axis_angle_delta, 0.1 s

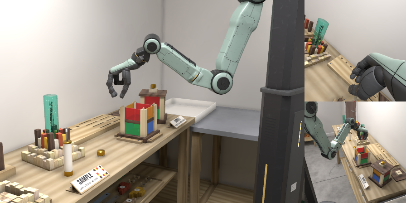R 418 457 197, 10 4 -99, 86 49 11, 16, tips 20 39 149, 31 73 150, 8 74 150, -13 49 79. Base. Camera -707 1273 467, 73 -65 -21, -67 -74 1

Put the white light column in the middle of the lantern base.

position: -2.3 4.8 -0.2; rotation: 0.12 -0.02 0.99 5.5; thumb: 0.0 0.0 0.0; index: 0.0 0.0 0.0; middle: 0.0 0.0 0.0; ring: 0.0 -0.1 -0.1
base: 0.0 0.0 0.0
